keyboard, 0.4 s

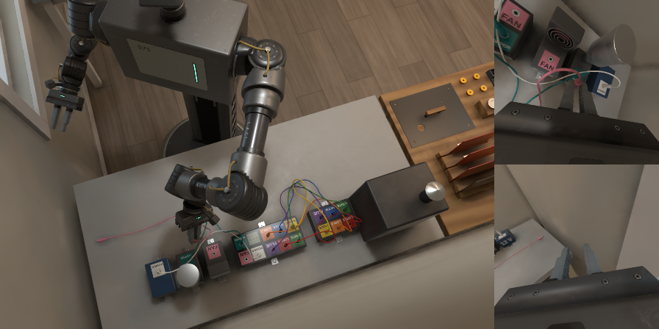R -626 1312 593, -27 34 -90, -96 0 28, 26. L -143 1344 213, -6 80 -60, -80 -40 -44, 11. Base. Camera 1489, 2 94 33, 100 -2 0

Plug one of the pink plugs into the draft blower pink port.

L> d44 f45 s21 k1 q6 l21 x11
